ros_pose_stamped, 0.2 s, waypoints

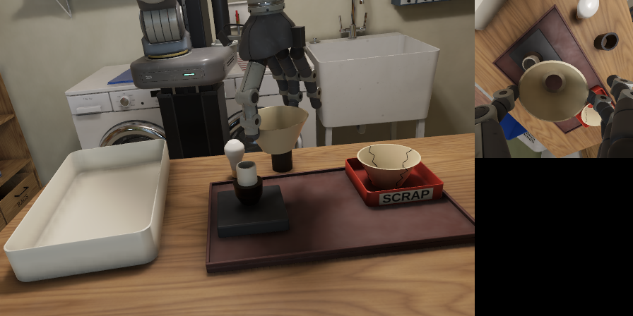R 584 381 203, 1 1 -100, -89 46 0, 111, tips 0 -72 176, 30 97 175, 0 63 178, -30 99 174. Camera 1251 458 440, -88 -21 -42, -17 98 -11
pose: {position: {x: 0.5835, y: 0.3809, z: 0.2027}, orientation: {x: -0.519, y: 0.855, z: 0.002, w: 0.004}}
gripper: {position: 0.1111}
thumb: {thumb_x: 0.0000, thumb_y: -0.0715, thumb_z: 0.1760}
index: {index_x: 0.0303, index_y: 0.0971, index_z: 0.1750}
middle: {middle_x: 0.0000, middle_y: 0.0628, middle_z: 0.1779}
ring: {ring_x: -0.0303, ring_y: 0.0994, ring_z: 0.1743}

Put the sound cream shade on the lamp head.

pose: {position: {x: 0.6073, y: 0.3448, z: 0.2085}, orientation: {x: -0.450, y: 0.893, z: -0.001, w: 0.001}}
gripper: {position: 0.0958}
thumb: {thumb_x: 0.0000, thumb_y: -0.0620, thumb_z: 0.1771}
index: {index_x: 0.0303, index_y: 0.0945, index_z: 0.1767}
middle: {middle_x: 0.0000, middle_y: 0.0501, middle_z: 0.1782}
ring: {ring_x: -0.0303, ring_y: 0.0949, ring_z: 0.1760}
